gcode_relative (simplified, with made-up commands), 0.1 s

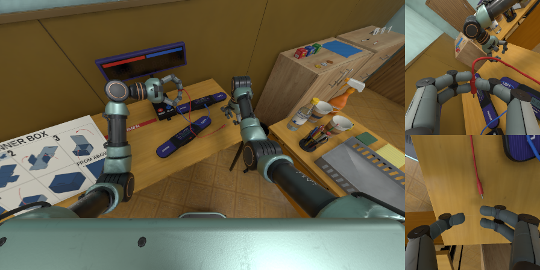R 638 -170 61, 1 -2 -100, 89 46 0, 23, tips 0 -21 129, 12 19 131, -12 20 130. L 605 85 292, 46 -83 -31, -62 -5 -78, 4, tips 0 12 129, 12 -9 130, -12 -9 131. Base. Head 0 55. Camera 126 0 650, 57 0 -82, 0 -100 0

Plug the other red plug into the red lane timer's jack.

T1 G91 G1 X-1.2 Y11.5 Z-10.9 A0.1 B0.1 C2.9 S23.3
T2 G91 G1 X0.0 Y0.0 Z0.0 A0.0 B0.0 C0.0 S0.0
